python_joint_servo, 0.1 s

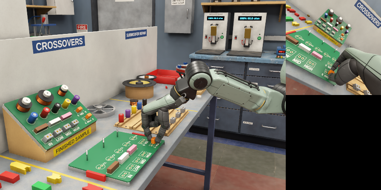R joints -69 4 109 -26 -82 39, 337 446 887, 4 3 -100, 90 43 5, 1, tips 19 42 149, 21 70 150, 8 54 76, -13 52 67. Torso joints 700. Base. Camera -332 948 1279, 79 -54 -28, -56 -83 0
arm.servo_j([-1.197, 0.074, 1.897, -0.453, -1.434, 0.686])
arm.gripper.move(0.001)
arm.move_thumb(0.019, 0.042, 0.149)
arm.move_index(0.021, 0.070, 0.150)
arm.move_middle(0.008, 0.054, 0.076)
arm.move_ring(-0.013, 0.052, 0.067)
torso.move(0.700)
base.move(0.000, 0.000, 0.000)

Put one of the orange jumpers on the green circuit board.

arm.servo_j([-1.197, 0.075, 1.900, -0.453, -1.438, 0.684])
arm.gripper.move(0.002)
arm.move_thumb(0.019, 0.042, 0.148)
arm.move_index(0.022, 0.070, 0.150)
